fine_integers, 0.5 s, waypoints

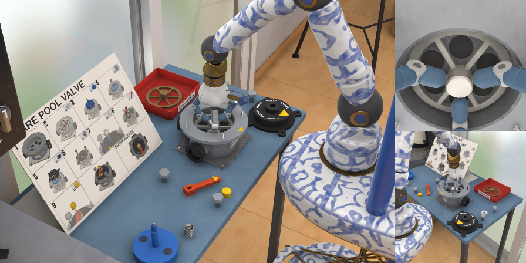R 444 55 75, 0 -1 -100, 48 88 -1, 32, tips 0 -25 131, 20 12 132, -20 11 132. Base. Camera -188 1262 1195, 38 -66 -64, -87 -49 0
44403,5538,7545,7739,30443,-87,3150,0,-2457,13133,1999,1195,13173,-2045,1138,13173,0,0,0

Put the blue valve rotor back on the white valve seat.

43791,8640,11545,7748,30438,-92,2966,0,-2250,13233,1949,1168,13274,-1998,1123,13275,-3,-7,1
